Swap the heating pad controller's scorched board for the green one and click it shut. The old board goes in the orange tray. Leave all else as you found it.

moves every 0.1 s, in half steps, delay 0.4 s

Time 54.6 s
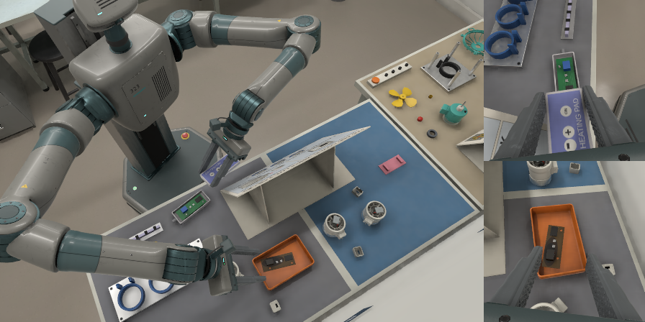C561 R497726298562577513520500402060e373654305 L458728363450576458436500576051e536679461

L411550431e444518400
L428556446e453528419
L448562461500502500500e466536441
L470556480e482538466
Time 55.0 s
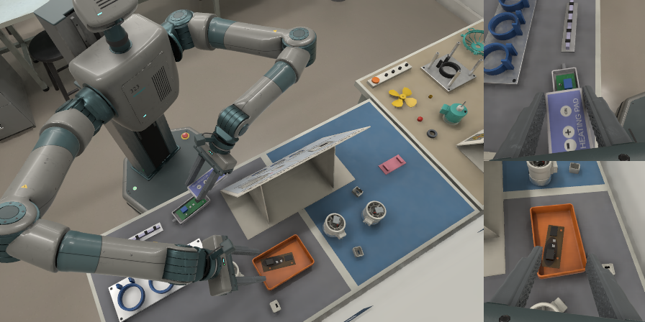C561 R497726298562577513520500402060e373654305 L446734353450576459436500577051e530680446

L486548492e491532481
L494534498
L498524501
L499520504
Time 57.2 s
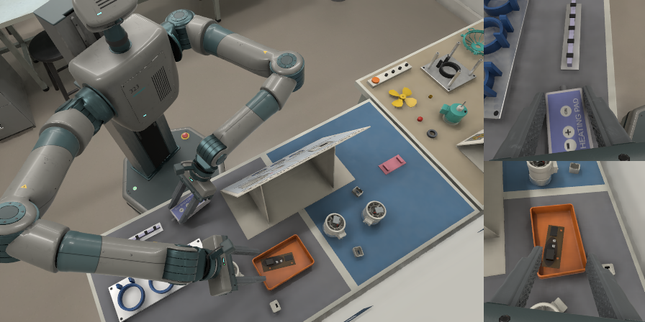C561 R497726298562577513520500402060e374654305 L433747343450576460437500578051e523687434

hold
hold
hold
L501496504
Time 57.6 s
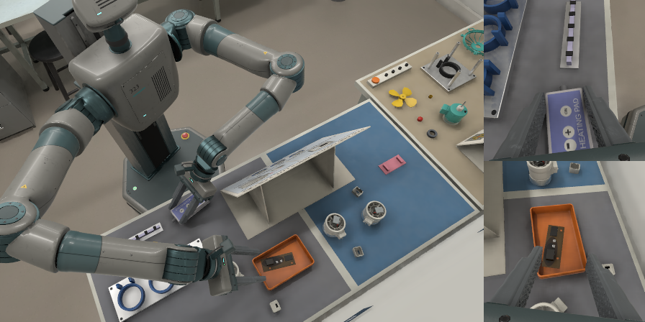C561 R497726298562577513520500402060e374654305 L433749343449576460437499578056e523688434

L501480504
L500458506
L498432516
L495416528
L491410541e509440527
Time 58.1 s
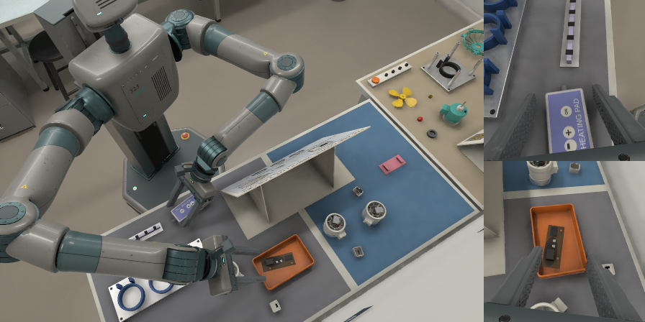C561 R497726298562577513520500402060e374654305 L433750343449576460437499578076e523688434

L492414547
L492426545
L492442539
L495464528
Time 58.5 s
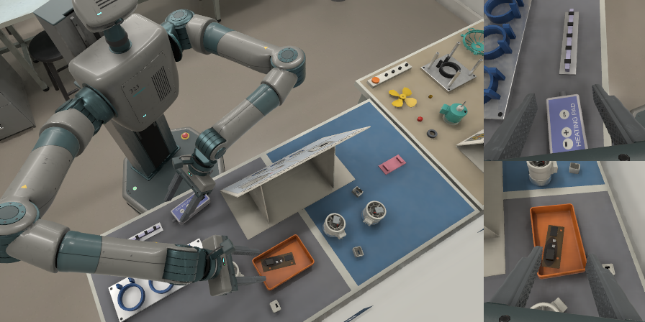C561 R497726298562577513520500402060e374654305 L433738346450576460437500578076e524681437

L498480516
hold
hold
hold
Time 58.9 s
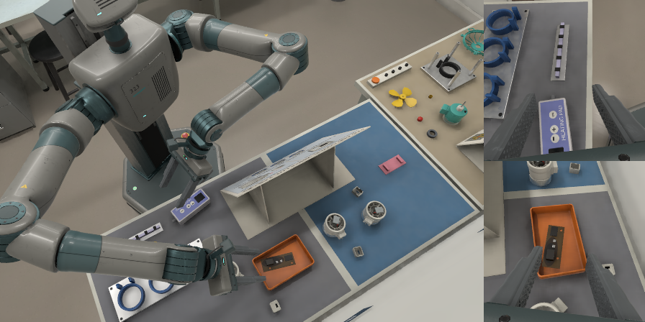C561 R497726298562577513520500402060e374654305 L432728352450576459437500578076e525673441

hold
hold
hold
hold
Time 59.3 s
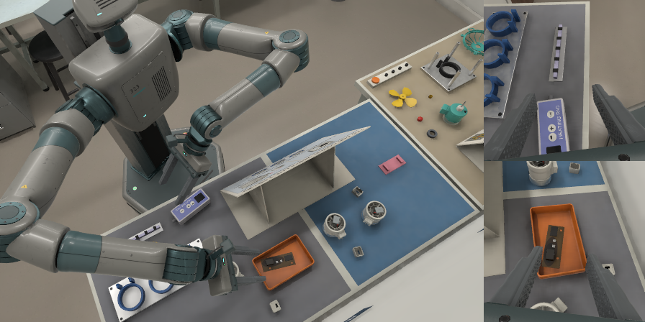C561 R497726298562577513520500402060e374654305 L432727353450576460437499578076e525673441

hold
hold
hold
hold
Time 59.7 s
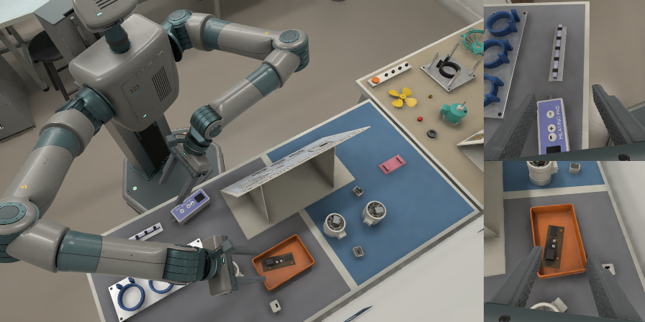C561 R497726298562577513520500402060e374654305 L432727353450576460437499578076e525673441

hold
hold
hold
hold
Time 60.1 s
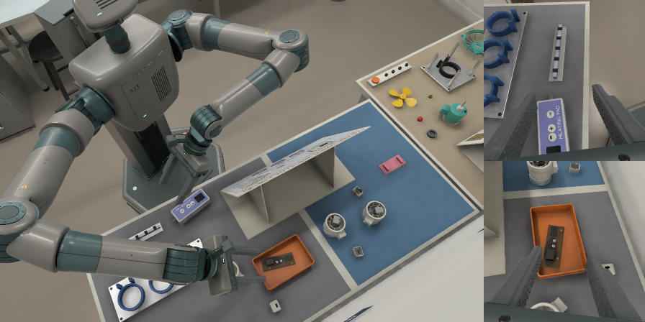C561 R497726298562577513520500402060e374654305 L432727353450576460437499578076e525673441

done
